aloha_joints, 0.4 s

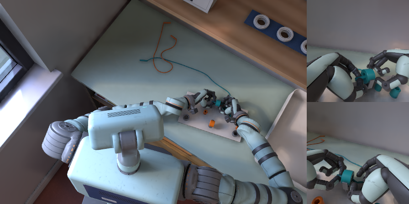R joints 7 76 -21 121 60 -28 77, 452 -272 44, 11 66 -74, 99 -16 0, 8, tips 14 25 90, 15 54 92, 6 36 62. L joints 45 -1 -54 84 11 -42 105, 455 -245 44, -3 -85 -52, -99 9 -9, 0, tips 14 -30 90, 16 -45 92, 5 -37 54. Torso joints 199. Base. Camera -49 -103 1342, 32 8 -95, 27 -96 1
[0.788, -0.015, -0.939, 1.458, 0.200, -0.738, 1.829, 0.00, 0.014, -0.030, 0.090, 0.016, -0.045, 0.092, 0.005, -0.037, 0.054, 0.130, 1.327, -0.369, 2.105, 1.052, -0.488, 1.350, 0.10, 0.014, 0.025, 0.090, 0.015, 0.054, 0.092, 0.006, 0.036, 0.062, 0.199, 0.000, 0.000, 0.000]

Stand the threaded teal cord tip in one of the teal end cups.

[0.766, 0.033, -0.932, 1.530, 0.234, -0.777, 1.823, 0.00, 0.015, -0.036, 0.088, 0.016, -0.041, 0.088, 0.005, -0.038, 0.053, 0.126, 1.381, -0.329, 2.148, 1.084, -0.508, 1.393, 0.10, 0.015, 0.026, 0.091, 0.015, 0.054, 0.092, 0.006, 0.036, 0.061, 0.199, 0.000, 0.000, 0.000]
